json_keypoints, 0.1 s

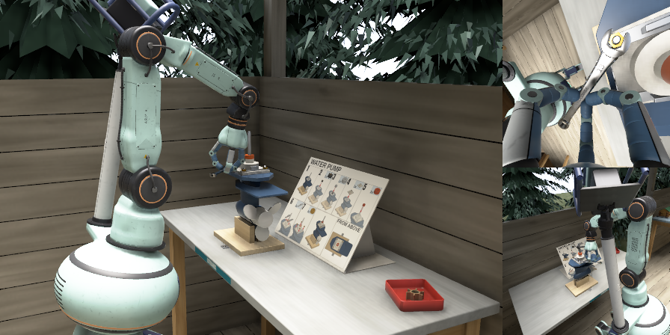R 246 75 981, -17 20 -97, 58 -77 -26, 6, tips 0 -19 133, 6 4 133, -6 4 133. Base. Camera -430 -1376 1313, 46 87 -20, 88 -47 0
{"arm": {"points": [265.5, 50.9, 1096.8, 237.9, 84.9, 984.3, 253.3, 64.6, 977.5], "thumb": [0.0, -18.9, 133.4], "index": [6.1, 4.3, 132.5], "middle": [-5.9, 4.0, 132.8]}, "base": [0.0, 0.0, 0.000]}

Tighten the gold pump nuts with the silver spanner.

{"arm": {"points": [252.9, 60.1, 1097.4, 233.2, 92.7, 983.2, 242.8, 75.8, 978.5], "thumb": [0.0, -14.8, 130.8], "index": [1.7, 0.9, 129.3], "middle": [-1.4, 0.6, 129.2]}, "base": [0.1, 0.0, 0.000]}
